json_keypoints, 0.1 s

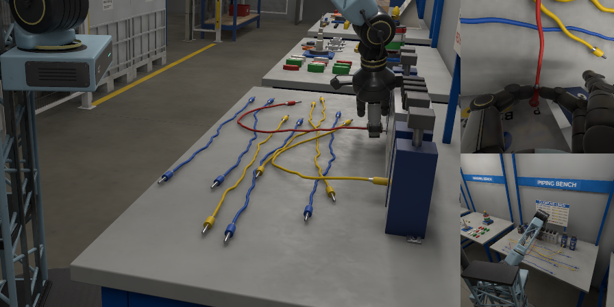R 854 -57 880, 19 24 -95, 23 93 28, 7, tips 0 -18 158, 30 95 177, 0 12 159, -30 95 176. Base. Camera 368 -1426 1293, 9 94 -33, 100 -8 4
{"arm": {"points": [830.8, -85.7, 994.0, 850.9, -69.7, 876.0, 857.2, -44.3, 883.6], "thumb": [0.0, -18.0, 158.0], "index": [30.3, 94.9, 176.5], "middle": [0.0, 12.5, 159.1], "ring": [-30.3, 95.2, 175.7]}, "base": [0.0, 0.0, 0.000]}

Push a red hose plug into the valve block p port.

{"arm": {"points": [822.9, -84.3, 990.4, 851.1, -70.3, 873.8, 855.8, -43.0, 881.7], "thumb": [0.0, -18.9, 157.8], "index": [30.3, 94.9, 176.6], "middle": [0.0, 13.4, 159.0], "ring": [-30.3, 94.9, 175.9]}}
